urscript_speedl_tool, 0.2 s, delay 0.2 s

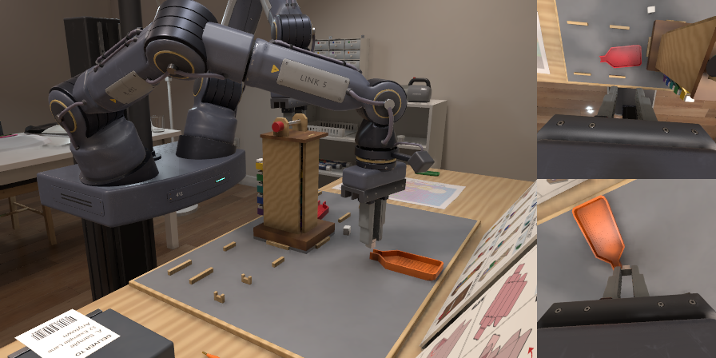R 171 293 675, 0 100 0, -78 -1 -63, 16. L 57 177 922, 4 100 -3, -59 0 -81, 29. Base. Camera 354, 0 28 96, 100 1 0

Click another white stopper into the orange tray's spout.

speedl(in_tool([-0.001, -0.033, 0.038, 0.00, -0.01, -0.46]), a=5) # right
rq_move(255) # right
speedl(in_tool([0.037, -0.057, 0.027, -0.01, 0.22, 0.00]), a=5) # left
rq_move(189) # left
set_base([0.000, 0.000, 0.00])
